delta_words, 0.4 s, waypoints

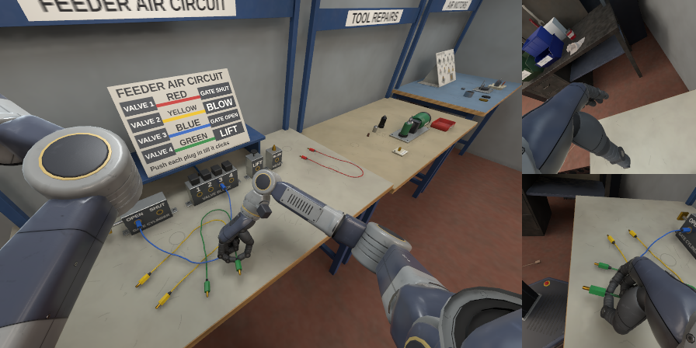R -66 552 295, 13 88 -45, -98 6 -17, 0, tips 17 37 106, 19 54 107, 6 45 63, -10 42 56, -22 41 51. L -548 268 240, -1 100 7, 64 -5 77, 96, tips 15 12 123, 21 -106 124, 4 -106 125, -13 -107 122, -28 -104 102. Base. Camera 601, 0 63 78, 100 0 0

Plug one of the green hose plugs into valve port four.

R left 1 up 35 away 31 cw 14 tipright 2t500504498i500497498m500500500r499502499l501499501 L right 0 B500500500
